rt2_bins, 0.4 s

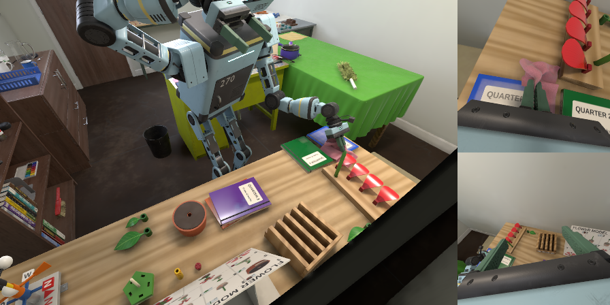R 458 -282 627, 86 12 -50, 17 -98 6, 110. L 651 218 45, 65 -19 -73, -29 -96 0, 3. Base. Camera 819 -727 796, -53 49 -69, 71 71 -4

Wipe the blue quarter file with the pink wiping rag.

0 128 128 128 128 128 128 0 131 129 119 128 133 132 255 128 128 128
